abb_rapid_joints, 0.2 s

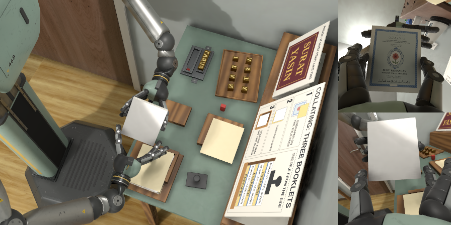R joints 48 45 -105 82 19 50 155, 453 -45 168, 5 100 -2, 97 -5 -23, 126, tips 0 -76 145, 23 102 129, 0 74 147, -23 103 129. L joints 35 40 -68 82 -30 49 -51, 463 8 209, -6 -100 -1, 97 -6 -23, 115, tips 0 68 145, 23 -78 145, 0 -64 147, -23 -78 146. Torso joints 906. Base. Camera 738 -511 1413, -15 42 -90, 96 27 -4
T_ROB_R: MoveAbsJ [47.6,45.0,-105.2,81.6,19.2,50.0,155.0], vmax, fine, tool0;
T_ROB_R: g_MoveTo 126.1;
T_ROB_R: Set_thumb [0.0,-75.9,145.4];
T_ROB_R: Set_index [23.0,102.4,129.0];
T_ROB_R: Set_middle [0.0,74.2,146.8];
T_ROB_R: Set_ring [-23.0,103.0,128.7];
T_ROB_L: MoveAbsJ [35.0,40.4,-68.1,81.6,-30.2,49.5,-50.6], vmax, fine, tool0;
T_ROB_L: g_MoveTo 114.7;
T_ROB_L: Set_thumb [0.0,68.2,145.4];
T_ROB_L: Set_index [23.0,-77.6,145.3];
T_ROB_L: Set_middle [0.0,-64.2,147.5];
T_ROB_L: Set_ring [-23.0,-77.7,145.6];
Set_torso [906.5];
Set_base [0.0,0.0,0.0];

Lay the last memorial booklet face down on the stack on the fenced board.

T_ROB_R: MoveAbsJ [47.6,45.1,-105.3,81.7,19.2,50.0,155.0], vmax, fine, tool0;
T_ROB_R: g_MoveTo 124.1;
T_ROB_R: Set_thumb [0.0,-70.9,145.4];
T_ROB_R: Set_index [23.0,101.9,129.5];
T_ROB_R: Set_middle [0.0,69.2,146.9];
T_ROB_R: Set_ring [-23.0,103.4,129.1];
T_ROB_L: g_MoveTo 100.0;
T_ROB_L: Set_thumb [0.0,47.9,149.5];
T_ROB_L: Set_index [23.0,-77.5,145.4];
T_ROB_L: Set_middle [0.0,-30.3,149.5];
T_ROB_L: Set_ring [-23.0,-77.6,145.6];
Set_base [0.1,0.0,0.0];
